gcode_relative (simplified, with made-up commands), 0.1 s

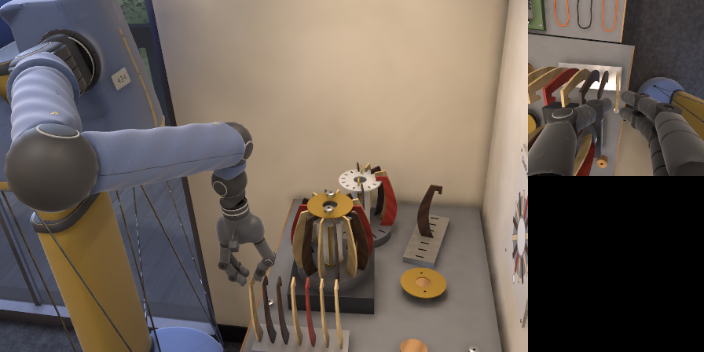R 507 -349 223, 6 1 -100, -100 3 -6, 12, tips 0 -18 176, 15 16 178, -15 16 178. Base. Camera 780 -1311 1071, -19 84 -51, 98 16 -10

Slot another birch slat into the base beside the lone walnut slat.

G91 G1 X-0.4 Y-0.1 Z-6.5 A0.1 B0.0 C-0.2 S11.9
